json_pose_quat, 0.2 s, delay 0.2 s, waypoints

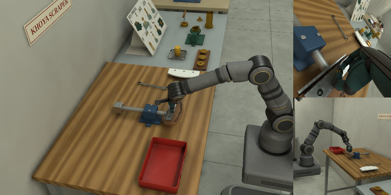R 513 -7 72, 0 1 -100, 27 -96 -1, 4, tips 15 26 90, 15 47 91, 5 37 55. Base. Camera 272 1031 1023, 25 -73 -63, -96 -28 -6
{"arm": {"position": [0.513, -0.007, 0.072], "rotation": [0.004, -0.991, -0.137, -0.003], "gripper": 0.004, "thumb": [0.015, 0.026, 0.090], "index": [0.015, 0.047, 0.091], "middle": [0.005, 0.037, 0.055]}, "base": [0.000, 0.000, 0.000]}

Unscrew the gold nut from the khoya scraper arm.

{"arm": {"position": [0.514, -0.008, 0.072], "rotation": [0.003, -0.823, -0.568, 0.000], "gripper": 0.000, "thumb": [0.015, 0.032, 0.088], "index": [0.016, 0.042, 0.088], "middle": [0.005, 0.038, 0.053]}}
